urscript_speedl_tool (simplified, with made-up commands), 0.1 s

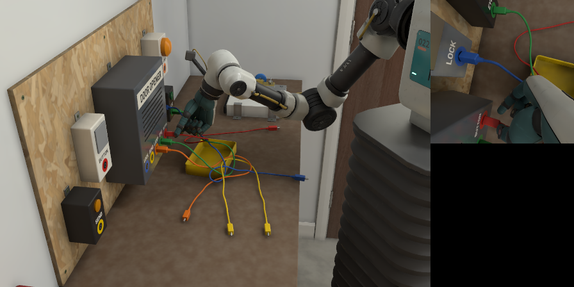R -117 577 1104, -68 57 -45, 12 70 70, 4, tips 6 34 123, 15 63 126, 6 44 74, -10 40 66, -22 39 59. Base. Camera 700, -1 49 87, 100 2 0

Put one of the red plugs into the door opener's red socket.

speedl(in_tool([-0.008, -0.014, 0.016, 0.00, 0.00, 0.00]), a=5)
rq_move(225)
set_thumb([0.024, -0.010, -0.001])
set_index([0.000, 0.000, 0.000])
set_middle([0.000, 0.000, 0.000])
set_ring([0.000, 0.000, 0.000])
set_little([0.000, 0.000, 0.000])
set_base([0.000, 0.000, 0.00])
